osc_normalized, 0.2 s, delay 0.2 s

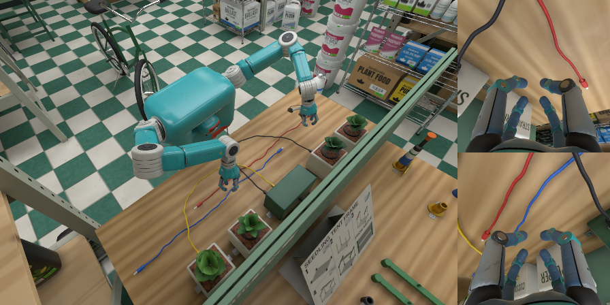R 430 -161 919, 19 -18 -96, 97 -13 22, 33, tips 0 -23 123, 23 0 123, 0 23 123, -23 0 123. L 470 399 918, 22 14 -96, -97 1 -22, 32, tips 0 23 123, 23 0 123, 0 -23 123, -23 0 123. Base. Camera 770 -479 1791, -43 41 -80, 72 69 -3

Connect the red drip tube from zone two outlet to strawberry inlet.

[-0.101, -0.176, -0.027, 0.037, 0.035, -0.314, 0.48, 0.000, 0.000, 0.000, 0.000, 0.000, 0.000, 0.000, 0.000, 0.000, 0.000, 0.000, 0.000, -0.074, 0.195, -0.021, -0.032, 0.033, 0.305, 0.50, 0.000, 0.000, 0.000, 0.000, 0.000, 0.000, 0.000, 0.000, 0.000, 0.000, 0.000, 0.000, 0.000, 0.000, 0.000]
